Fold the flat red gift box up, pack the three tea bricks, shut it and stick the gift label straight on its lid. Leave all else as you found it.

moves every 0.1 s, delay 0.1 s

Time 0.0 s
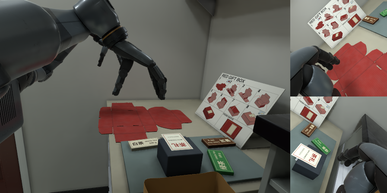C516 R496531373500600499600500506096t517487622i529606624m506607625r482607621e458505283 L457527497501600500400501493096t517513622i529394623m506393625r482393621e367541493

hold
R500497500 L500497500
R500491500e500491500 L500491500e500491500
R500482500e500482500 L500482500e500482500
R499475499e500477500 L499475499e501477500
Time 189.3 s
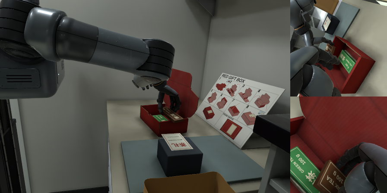C516 R530577472506599487588501547053t517512624i527581625m506581625r485573620e502510380 L501558522541591509479500598096t517513622i529394623m506393625r482393621e392503534

R489502530496509497500e478504544
R496500511e491501516
Rt501518498r500499500
hold
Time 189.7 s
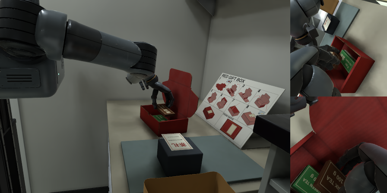C516 R527577483507598482593500537053t517512624i527581625m506581625r485573620e496511392 L500558523541591509479500598096t517513622i529394623m506393625r482393621e392503534

hold
hold
R500520503
R501537504
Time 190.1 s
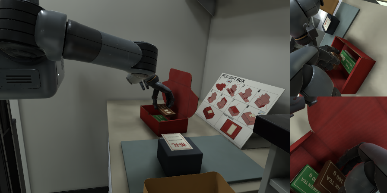C516 R527578482508598482593499537053t517512624i527581625m506581625r485572620e496512392 L501558522541591509479500598096t517513622i529394623m506393625r482393621e392503534

R501533502
R501518500
R500510499
R499508499
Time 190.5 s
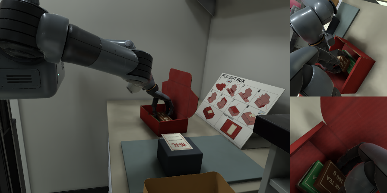C516 R528590483508598482593500537053t517512624i527581625m506581625r485572620e493518395 L501558522541591509479500598096t517513622i529394623m506393625r482393621e392503534

R499506500
hold
R500505500
hold
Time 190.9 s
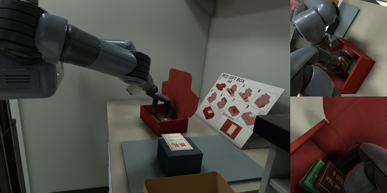C516 R528590483509598482593498537053t517511624i527581625m506581625r485572619e492518395 L500558522541591509479500598096t517513622i529394623m506393625r482393621e392503534

hold
Rt501514499i500493500m500494499
Rt500505500i500497500m500498500
R500504499t500499500i500501500m500501500r500501500
Rt500499500r500502500
R500504500500501502500t500499500i500502500m500502500r500503500
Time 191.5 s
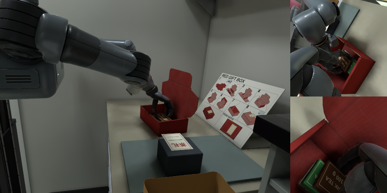C516 R528591483509598482593498537057t517509624i527582625m506582625r485572619e492518395 L500558522541591509479500598096t517513622i529394623m506393625r482393621e392503534

Rt500498500i500503500m500503500r500504501
Rt500495500i501506500m500506500r499508501
Rt500490500i501510500m500510500r499515502
Rt500487500i501514500m500514500r497530502
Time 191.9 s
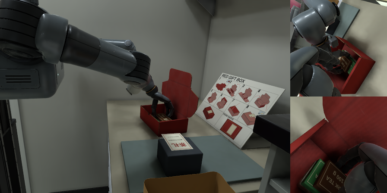C516 R528591483508598482593499536064t517506624i527586625m506587625r485574618e492518395 L500558522541591509479500598096t517513622i529394623m506393625r482393621e392503534

Rt500485499i501513500m500516500r497532502
Rt500487498i501510500m500514500r498526498
Ri501506499r499509499
Ri500505499m500505499r500500501
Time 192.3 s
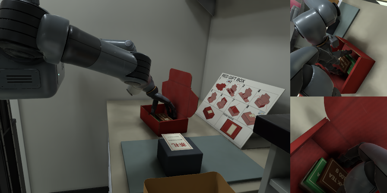C516 R528592483507598482593500536096t517489622i529603625m506604625r482610620e492519395 L501558522541591509479500598096t517513622i529394623m506393625r482393621e392503534

Rm500504499r500497501
hold
Rm500503499r500499500
Rm500503499
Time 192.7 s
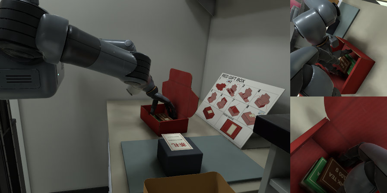C516 R528592483507598482593500536096t517487622i529606623m506607625r482607621e492519395 L501558522541591509479500598096t517513622i529394623m506393625r482393621e392503534

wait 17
Rm500501500
hold
hold
hold
hold
hold
hold
hold
hold
hold
hold
hold
hold
hold
hold
hold
Rm500500499
hold
R500499499
Rm500501500
R500497500
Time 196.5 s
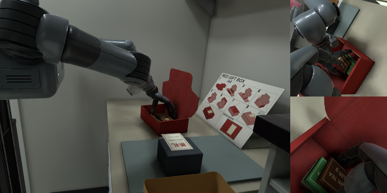C516 R528591483507598482593500536096t516487622i529606623m506607624r482607621e492518395 L501558522541591509479500598096t517513622i529394623m506393625r482393621e392503534

R499485500e505490498
R498471499e509483495
R498464499e509483494
R499465497501498500500e511483490
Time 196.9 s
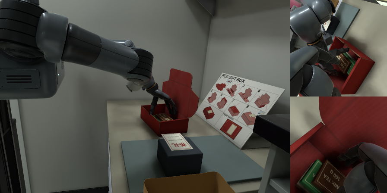C516 R527585483507598482593500536096t516487622i529606623m506607624r482607621e494515394 L501558522541591509479500598096t517513622i529394623m506393625r482393621e392503534

R498472488504488501500
R498478477507478501500
R498481470509473501500
R498481469510472501500
